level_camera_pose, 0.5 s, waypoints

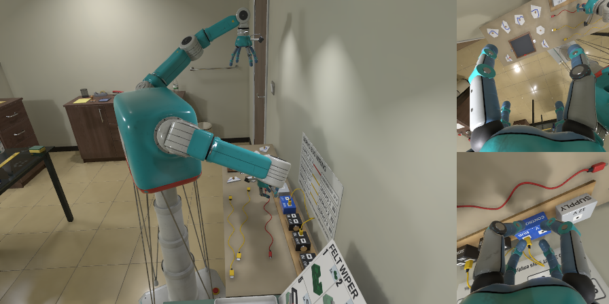R 180 767 1063, 41 90 12, 81 -42 41, 36, tips 0 -25 123, 25 0 123, 0 24 123, -24 0 123. L 70 217 1428, 0 100 0, 44 0 -90, 126, tips 0 73 123, 73 0 123, 0 -73 123, -73 0 123. Base. Camera 868, -2 45 89, 100 4 0
R545692516541590512581458541036t500500500i500500500m500500500r500500500 L518554607500600500544500410126t500500500i500500500m500500500r500500500 B500500500

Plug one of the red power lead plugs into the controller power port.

R538691526522591535597478497036t500499500i500500501m500501501
